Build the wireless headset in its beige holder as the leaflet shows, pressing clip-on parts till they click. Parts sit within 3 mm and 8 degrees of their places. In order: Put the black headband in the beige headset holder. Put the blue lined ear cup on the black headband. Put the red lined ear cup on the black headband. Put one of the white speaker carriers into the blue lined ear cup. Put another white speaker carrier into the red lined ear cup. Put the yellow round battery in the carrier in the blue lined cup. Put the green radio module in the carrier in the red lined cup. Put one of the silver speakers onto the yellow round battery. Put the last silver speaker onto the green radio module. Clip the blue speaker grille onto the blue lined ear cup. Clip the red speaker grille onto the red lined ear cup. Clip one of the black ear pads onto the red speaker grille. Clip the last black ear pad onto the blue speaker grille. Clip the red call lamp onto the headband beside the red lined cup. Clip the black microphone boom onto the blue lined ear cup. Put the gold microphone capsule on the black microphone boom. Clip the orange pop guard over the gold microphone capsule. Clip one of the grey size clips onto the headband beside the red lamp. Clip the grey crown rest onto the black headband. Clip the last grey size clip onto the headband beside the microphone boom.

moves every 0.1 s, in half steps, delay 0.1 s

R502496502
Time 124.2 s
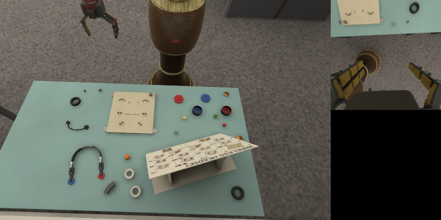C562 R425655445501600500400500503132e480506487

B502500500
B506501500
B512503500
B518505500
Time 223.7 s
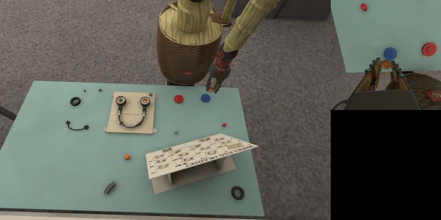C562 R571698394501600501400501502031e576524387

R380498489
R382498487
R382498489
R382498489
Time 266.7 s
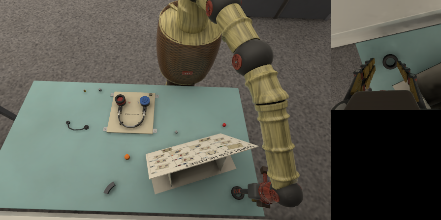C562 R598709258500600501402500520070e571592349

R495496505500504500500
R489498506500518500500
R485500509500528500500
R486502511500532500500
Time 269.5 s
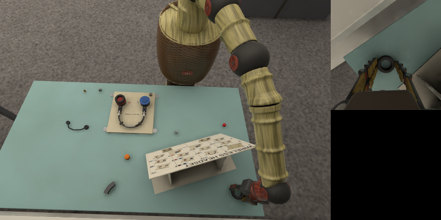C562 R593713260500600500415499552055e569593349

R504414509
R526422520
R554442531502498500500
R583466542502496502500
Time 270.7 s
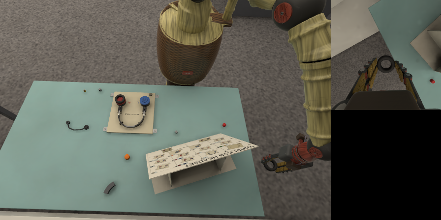C562 R629695291500600500410500544055e588561364

R479496618502492500500
R470498615502492500500
R466498616502492500500
R464496616502490502500
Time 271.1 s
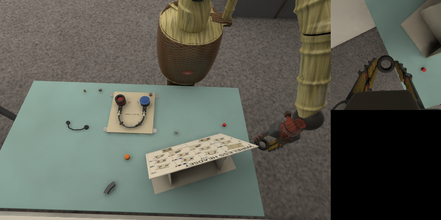C562 R625695315500600499408501538055e589546374

R460496615502490502500
R449498609502490502500
R437498603502490500500
R423498591502490500500
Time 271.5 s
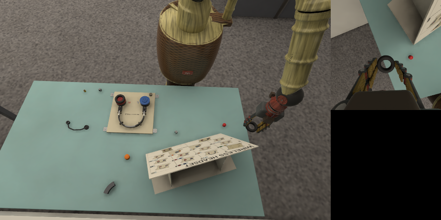C562 R616695338500600499405500532055e587536383

R411498579502492500500
R398498565502492502500
R392498552502490502500
R388498541500490502500
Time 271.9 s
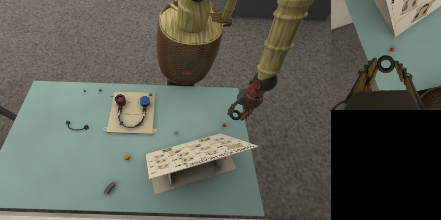C562 R597695353500600500403500525055e579528387

R384498531500490502500
R381496528500490502500
R381498526500492502500
R381498526500492502500
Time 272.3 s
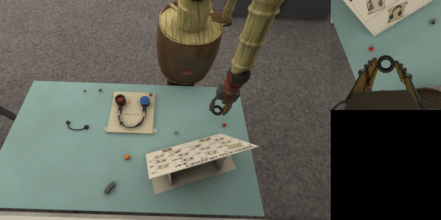C562 R574695359501600500402501518055e565525387

R381498526500492502500
R379496526500492502500
R378496524500492502500
R381498526500492502500
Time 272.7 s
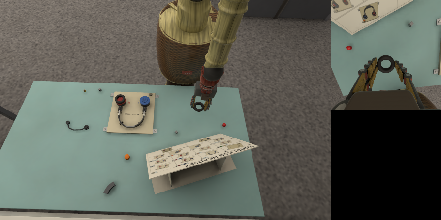C562 R550695364501600501401501513055e549523386

R381498526500492502500
R381498526500492502500
R379498526500492502500
R379498526500494502500
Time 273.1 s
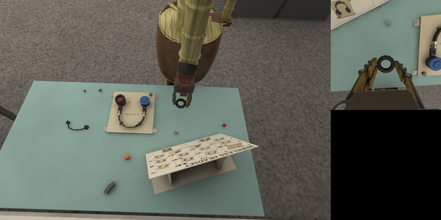C562 R526695369501600501400501507055e531522388

R379498526500494502500
R379498526500494502500
R379498526500494502500
R379500526
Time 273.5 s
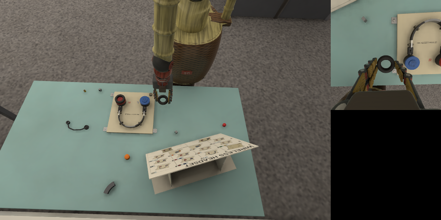C562 R502695375502600501400502502055e512523393

R384506523
R410518520
R437526513
R470522505
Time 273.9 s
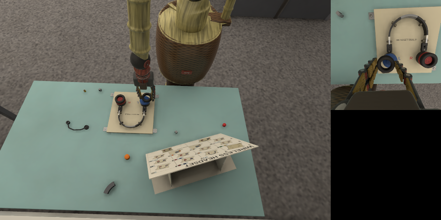C562 R482698379502600501400502501055e496526398

R490512500
hold
hold
R500496502
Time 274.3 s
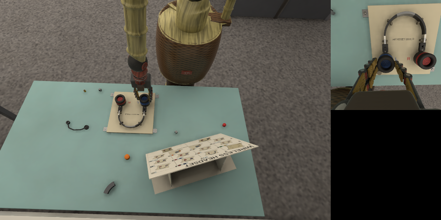C562 R479701379501600501400501501055e493529397

hold
hold
hold
R504498499
R506498497
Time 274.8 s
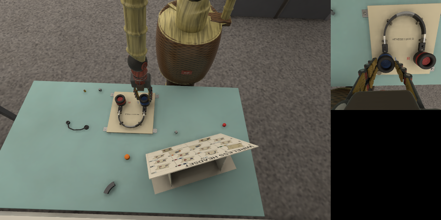C562 R479701379501600501400501501055e493529397

hold
hold
hold
R501502504
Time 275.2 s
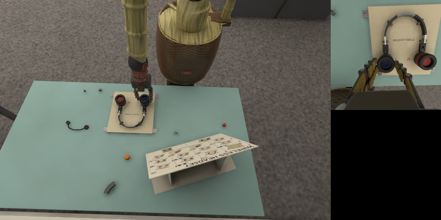C562 R480701378501600501400501501055e493529397

R501506506
R501506504
R500504502
R502506502
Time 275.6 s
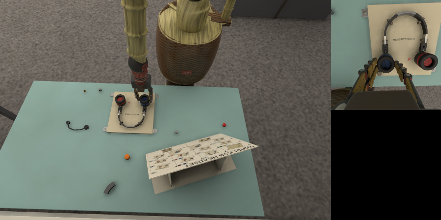C562 R479702379501600501400501501055e492530396

R503508504
R503510504
R502510502
R502514502
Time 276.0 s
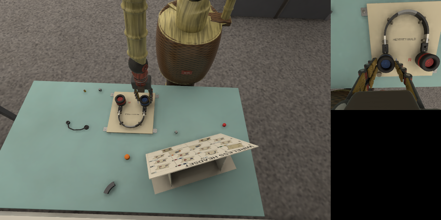C562 R479704379501600501400501501055e492532396

R502518502
R500518502
R500516502500500500500
R500506502
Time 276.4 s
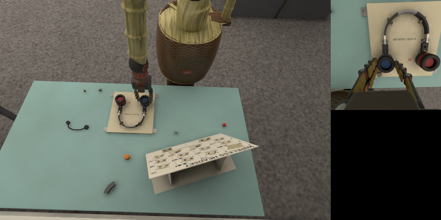C562 R479704379500600501400500501055e491532395

R502496502
R502494502
R500494502
hold
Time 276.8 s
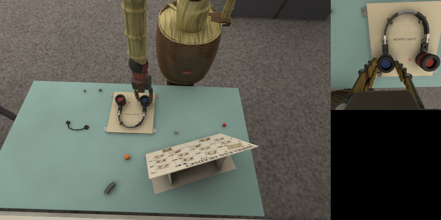C562 R479704379501600501400501501055e492532395

hold
hold
R502494502
R502492502
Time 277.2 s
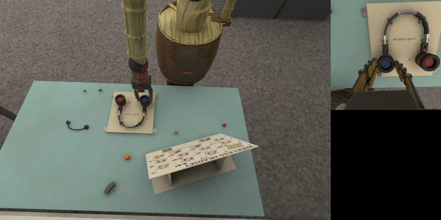C562 R479704379501600501400501501055e492532396

R502492502
hold
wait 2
R500500502
R500504502500500502510
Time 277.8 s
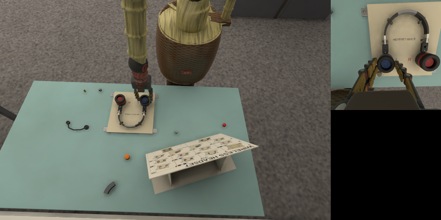C562 R479703379501600501400501501055e492531396

R502504502
hold
hold
hold
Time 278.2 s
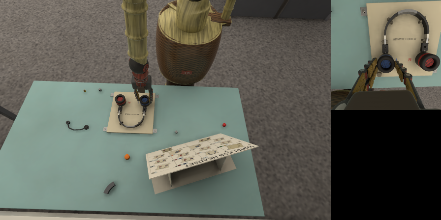C562 R480704379500600501400500501055e492532395

hold
R500494502
R500476502
R506456501498500500467
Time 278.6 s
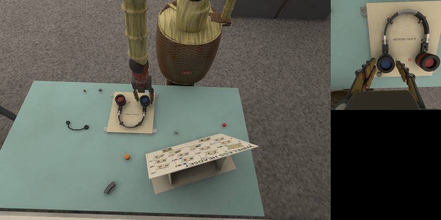C562 R479704379500600501400500501065e492532395

R528452495
R554462486
R585478476
R604488471502502498500
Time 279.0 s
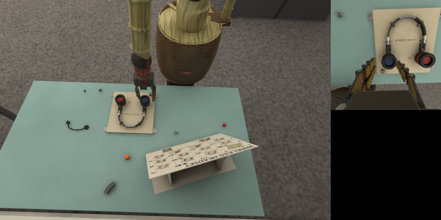C562 R484696378499600500400499502064e498525397

R614494469502504498500
R614496469500506498500
R612498469498506498500
R613498471498506498500
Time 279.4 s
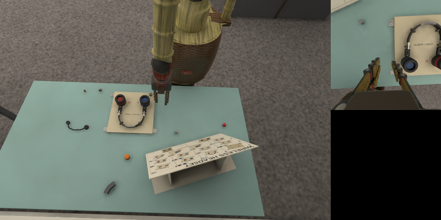C562 R506695371499600501400499504033e514523392

R615498471500506498500
R614498469500506498500
R614498469500506498500
R614498469500506498500
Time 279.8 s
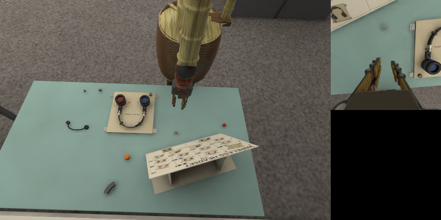C562 R529695365499600501400499508032e532523387

R612498469499508496500
R612498469499508496500
R612498469499506496500
R612498467500506498500
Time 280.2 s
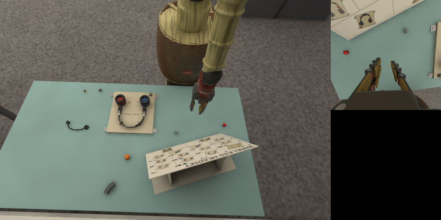C562 R552695358498600501401498513032e549524386

R610496468500506498500
R610498470499506496500
R610500470499504496500
R606508470499504496500
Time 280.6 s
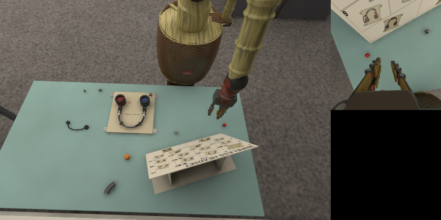C562 R574695351498600501401498517032e564527385

R591524473500504498500
R567540480
R535554490
R511556496
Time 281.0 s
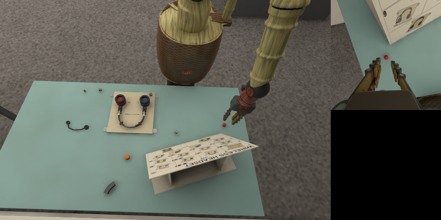C562 R593700346498600501402498519032e576534383

R498536502
hold
R498496502
hold
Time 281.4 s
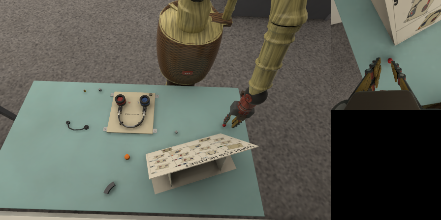C562 R595708345499600501402499519032e578540380

hold
R498498500
R496498501
R494498501
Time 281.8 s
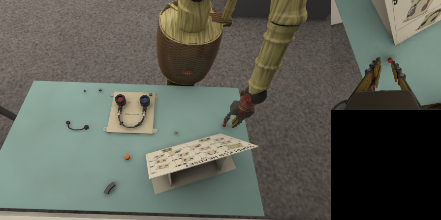C562 R595708346499600501402499519032e578540379

hold
hold
hold
R484508501
R472518503
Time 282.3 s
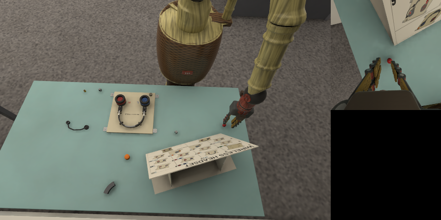C562 R594708345499600501402499519032e578540379

R474528503
R490528502
R496518503
hold
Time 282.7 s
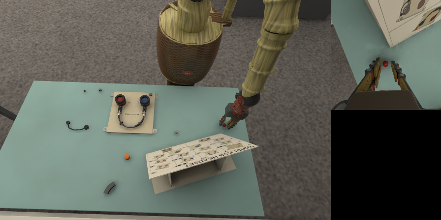C562 R591713345499600501402499519032e576545376

hold
R498496502500500498468
hold
hold
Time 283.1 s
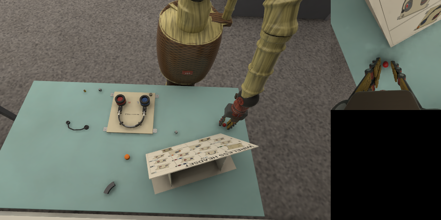C562 R591714346499600501402499519032e576545376

hold
hold
hold
hold
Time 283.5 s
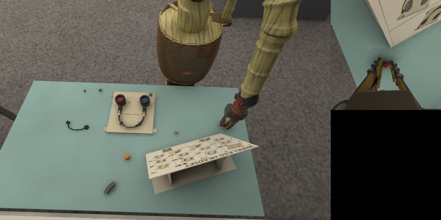C562 R591715345500600501402500519019e576545376

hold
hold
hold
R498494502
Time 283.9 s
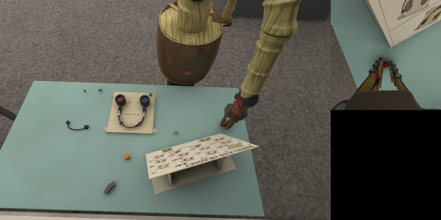C562 R591714346500600501402500519017e576545376

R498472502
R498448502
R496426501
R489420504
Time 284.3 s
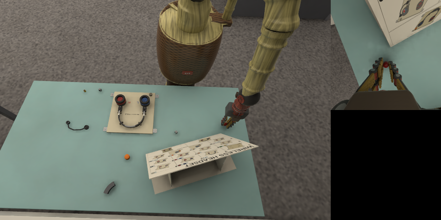C562 R591710345500600500402500519017e575541378

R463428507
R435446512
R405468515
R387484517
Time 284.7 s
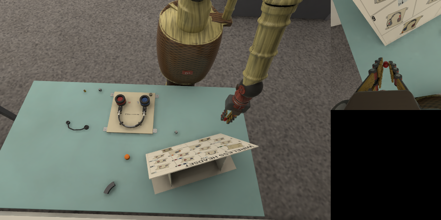C562 R584696347500600500402500519018e568529384

R380494520
R380498520
R382498520
R380498520
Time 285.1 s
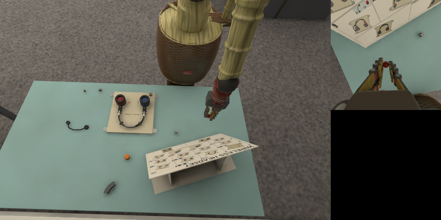C562 R561694350501600501402501519017e553526384

R380498520
R378500522
R380498520
R380498520
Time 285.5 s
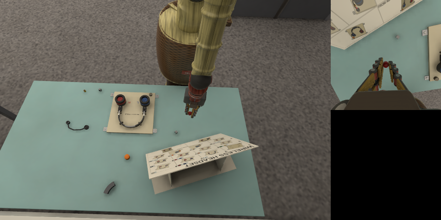C562 R537694353501600501402501519017e537525385

R380498520
R380498520
R379498518
R379498518
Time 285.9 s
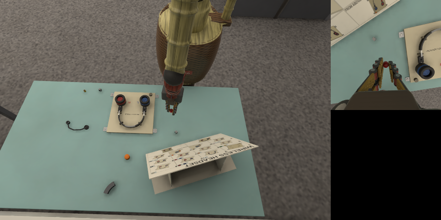C562 R513694357501600500402501519017e520525387

R379498518
R380498520501498504500
R380498520
R382498522
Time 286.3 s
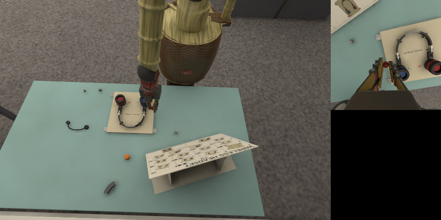C562 R489694360501600500402501519017e504526392

R382496520
R382496520
R382500520
R388504519
